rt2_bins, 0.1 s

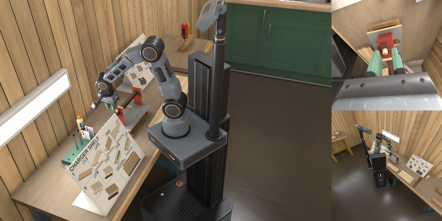R 269 -302 239, -14 -10 -98, 46 -89 2, 25. Base. Camera 844 1057 1305, -45 -65 -61, -80 59 -5

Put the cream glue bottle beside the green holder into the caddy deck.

0 135 121 129 129 118 123 93 128 128 128
